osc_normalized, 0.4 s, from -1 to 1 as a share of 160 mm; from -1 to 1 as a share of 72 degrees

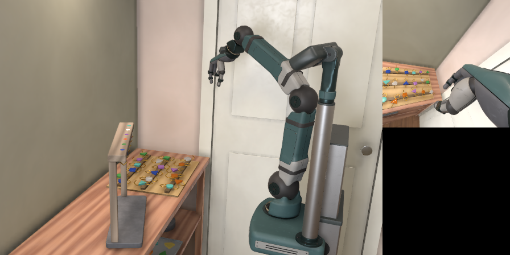R 399 -175 462, 10 5 -99, 79 -61 5, 22, tips 15 19 124, 16 69 125, 6 43 74. Base. Camera -97 1491 798, 32 -90 -30, -94 -34 3

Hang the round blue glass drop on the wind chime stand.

[0.461, 0.223, -0.544, 0.016, -0.009, 0.095, 0.54, 0.000, -0.004, 0.001, -0.005, 0.021, 0.001, 0.000, 0.000, 0.007, 0.000, 0.000, 0.000]
